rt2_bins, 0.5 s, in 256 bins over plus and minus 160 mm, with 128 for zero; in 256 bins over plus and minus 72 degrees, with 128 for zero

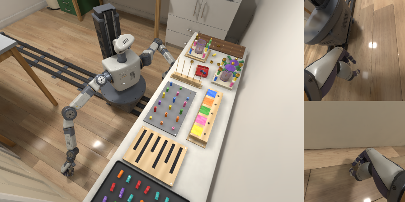R 405 -789 37, 37 -5 -93, -12 -99 0, 4, tips 15 33 123, 16 60 124, 6 43 73, -10 40 65, -22 39 58. L 151 442 194, 8 15 -99, 49 85 17, 12, tips 15 -27 124, 15 -66 125, 6 -43 74, -10 -40 66, -21 -39 59. Base. Camera 1014 -471 1517, -44 38 -81, 61 79 4

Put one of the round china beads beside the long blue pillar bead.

0 128 128 124 128 128 128 222 128 128 128 128 128 128 128 128 128 128 128 128 128 128 128 128 128 128 128 128 128 221 128 128 128 128 128 128 128 128 128 128 128 128 128 128 128 128 128 128
